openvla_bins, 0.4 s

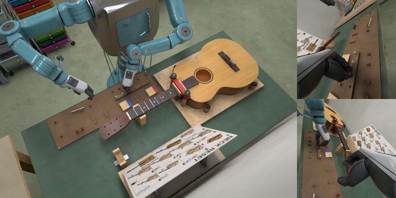R -301 -21 1000, 0 45 89, 95 29 -14, 41, tips 15 19 125, 24 74 126, 6 74 125. L -112 -61 1201, 0 45 89, 23 -87 44, 0, tips 15 -38 125, 24 -52 126, 7 -54 126. Base. Camera 1089, 0 -45 -89

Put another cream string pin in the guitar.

128 128 128 128 128 128 108 128 128 128 128 128 128 128 128 128 128 123 118 128 128 128 0 128 123 126 127 129 127 128 129 127 128 128 128
